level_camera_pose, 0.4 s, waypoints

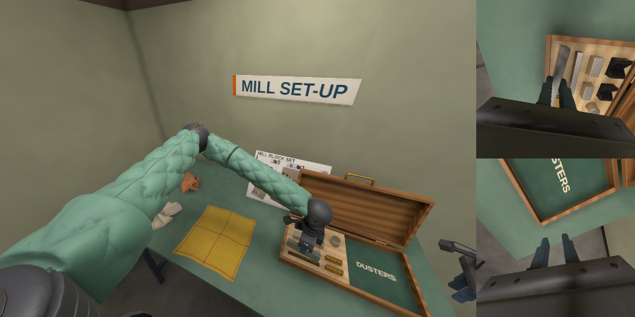R 644 588 185, 0 100 0, 61 0 79, 26. L 254 630 338, 0 100 -1, 55 1 84, 14. Base. Head 22 32. Camera 1609, 0 53 84, 100 1 0
R661647296500600500561500579026 L563658334500600499555501584014 B500500500 E500500

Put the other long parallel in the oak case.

L569663336500600500542500591000
